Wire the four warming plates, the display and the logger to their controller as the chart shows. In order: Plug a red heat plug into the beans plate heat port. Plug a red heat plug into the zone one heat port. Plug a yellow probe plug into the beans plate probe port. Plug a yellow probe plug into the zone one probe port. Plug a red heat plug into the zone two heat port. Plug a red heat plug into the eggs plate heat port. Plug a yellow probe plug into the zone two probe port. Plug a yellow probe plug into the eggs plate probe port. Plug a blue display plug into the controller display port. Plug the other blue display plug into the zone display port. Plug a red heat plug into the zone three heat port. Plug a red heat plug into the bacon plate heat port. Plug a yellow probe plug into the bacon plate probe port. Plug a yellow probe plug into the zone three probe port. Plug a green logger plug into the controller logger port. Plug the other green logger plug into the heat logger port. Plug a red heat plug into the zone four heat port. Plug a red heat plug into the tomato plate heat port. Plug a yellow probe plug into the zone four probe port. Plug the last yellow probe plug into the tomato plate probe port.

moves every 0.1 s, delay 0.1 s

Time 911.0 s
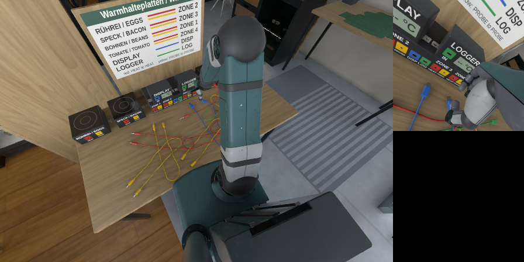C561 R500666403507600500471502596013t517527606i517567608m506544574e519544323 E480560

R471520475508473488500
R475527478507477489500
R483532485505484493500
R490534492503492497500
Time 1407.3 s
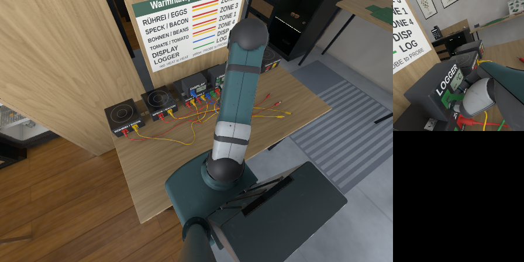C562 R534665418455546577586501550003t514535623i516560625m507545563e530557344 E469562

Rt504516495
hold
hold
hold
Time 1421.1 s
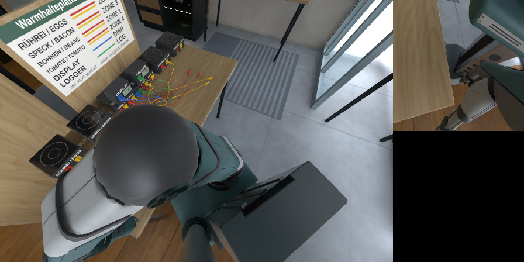C562 R430657236454589493586546523070t515488623i515601625m506544574e485536262 E469562

B467502443
B471502451
B476502459
B482501470
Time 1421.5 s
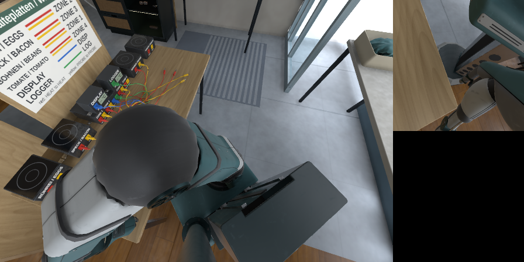C562 R430657236454589493586546523070t515488623i515601625m506544574e485536262 E469562

R500500500 B488501481
B494501490
R500499499 B501501493
B509501489
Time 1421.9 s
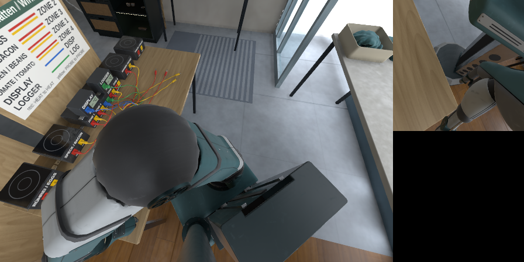C562 R430657236454589493586546523070t515488623i515601625m506544574e486536261 E469562

R500500501 B517500478
B524500466
R499500503 B530499457
B537499448
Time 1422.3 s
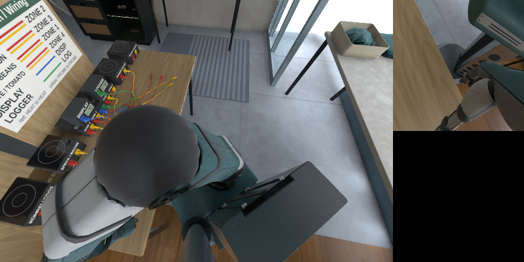C562 R430656236454589493586546523070t515488623i515601625m506544574e486536262 E469562

B543498442
B549497435
B553496430
B557496425
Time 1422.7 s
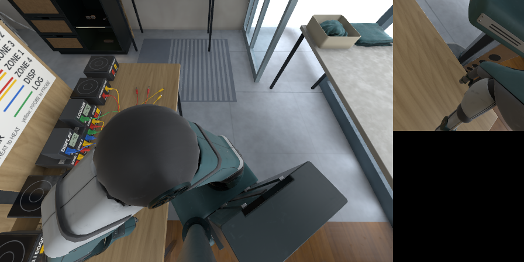C562 R430656236454589493586546523070t515488623i515601625m506544574e488536258 E469562

B560495423
B562495419
B564494419
R501500501 B565494419
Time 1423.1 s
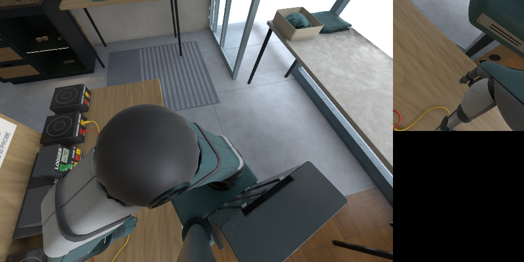C562 R430657236454589493586546523070t515488623i515601625m506544574e489536257 E469562

B564494422
B562495424
B559495428
B556495431
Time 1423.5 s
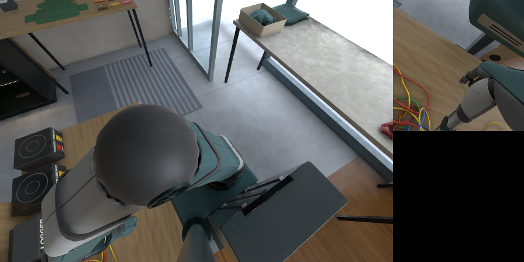C562 R430657236454589493586546523070t515488623i515601625m506544574e488536257 E469562

B553496436
B549496444
B543497449
R501499499 B536497457
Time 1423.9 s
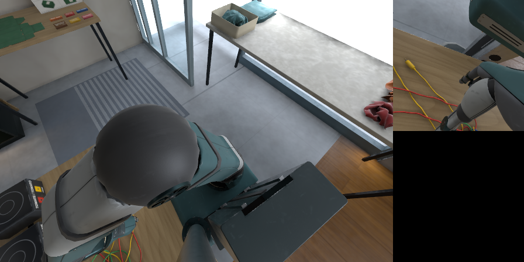C562 R430657236454589493586546523070t515488623i515601625m506544574e487536261 E469562

B530498465
B523498474
R501500498 B515498483
B508499491
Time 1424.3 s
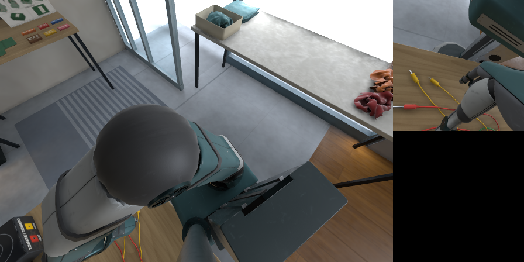C562 R430656236454589493586546523070t515488623i515601625m506544574e487536260 E469562

B505499500
B511499507
B522499517
B534500530
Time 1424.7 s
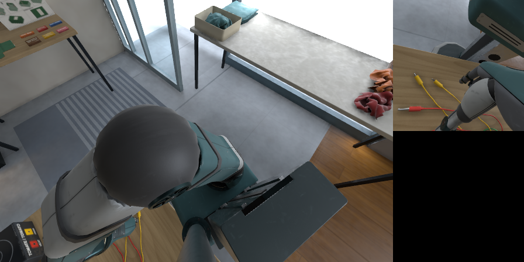C562 R430656236454589494586546523070t515488623i515601625m506544574e486536261 E469562

R499500501 B544501543
B552502551
R500500500500499500500 B558503555
B562503558
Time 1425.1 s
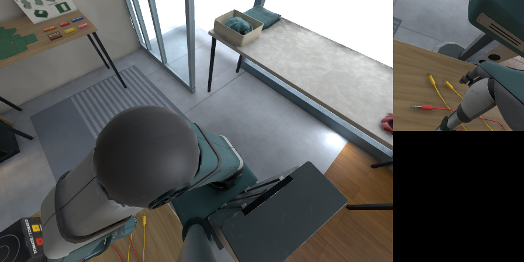C562 R430656236454589493586546523070t515488623i515601625m506544574e488536259 E469562

B564504559
B564504558
B561504554
B556504549
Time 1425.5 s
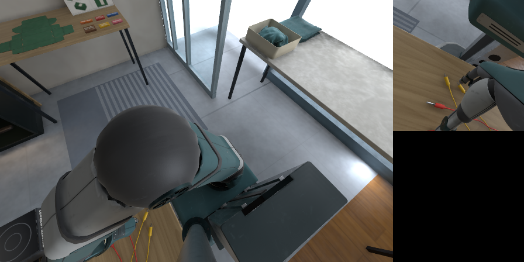C562 R430656235454589493586546524070t515488623i515601625m506544574e486536261 E469562

B548503542
B540503532
R500500500 B529502524
B517502513
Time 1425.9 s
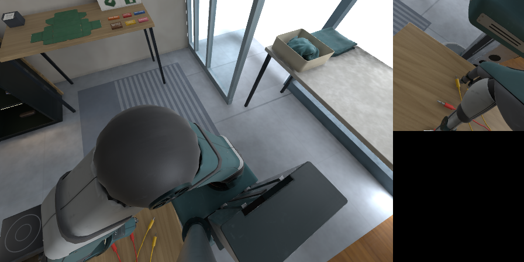C562 R430656236454589493586546524070t515488623i515601625m506544574e487536260 E469562

hold
R501500499
hold
hold
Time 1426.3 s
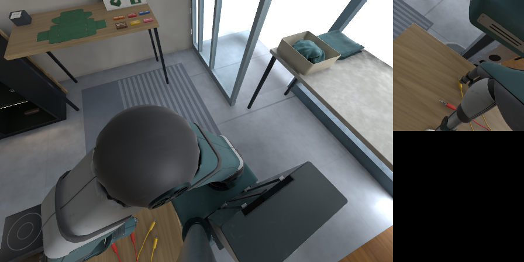C562 R430657236454589493586546524070t515488623i515601625m506544574e486536261 E469562

hold
hold
B500500500
E507500
